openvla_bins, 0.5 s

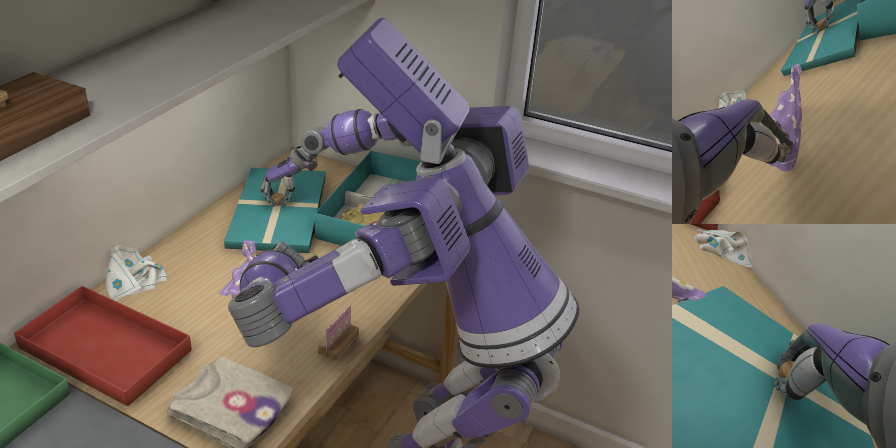R -163 -64 2339, -2 85 53, -100 -7 7, 15, tips 16 35 122, 21 62 124, 4 69 124, -12 62 122. L -167 187 1946, -2 82 57, 61 46 -65, 0, tips 15 -50 122, 22 -58 128, 4 -42 123, -13 -47 122. Base. Camera 1281, 0 -83 -55

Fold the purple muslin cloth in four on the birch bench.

128 130 129 128 128 128 0 128 128 128 128 128 128 128 128 128 128 128 128 124 72 133 141 133 140 1 128 128 128 128 128 128 128 128 128 128 128 128 128 128 128
